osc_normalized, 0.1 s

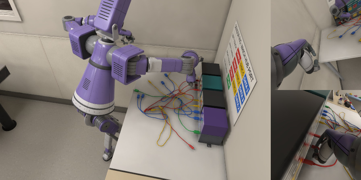R 506 -382 21, 26 -18 -95, -87 -46 -15, 0, tips 17 36 105, 19 56 107, 6 45 63, -10 43 56. L 428 189 188, 14 -12 -98, -77 60 -19, 7, tips 17 -31 106, 18 -63 108, 6 -43 74, -10 -40 66. Base. Camera -579 -823 1041, 52 50 -69, 67 -74 -3

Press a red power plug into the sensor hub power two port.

[0.004, -0.012, -0.001, 0.028, 0.012, -0.042, 1.00, 0.000, 0.000, 0.000, 0.000, 0.000, 0.000, 0.000, 0.000, 0.000, 0.000, 0.000, 0.000, 0.000, 0.000, 0.000, 0.000, 0.000, 0.000, 0.85, 0.000, 0.000, 0.000, 0.000, 0.000, 0.000, 0.000, 0.000, 0.000, 0.000, 0.000, 0.000, 0.000, 0.000, 0.000]
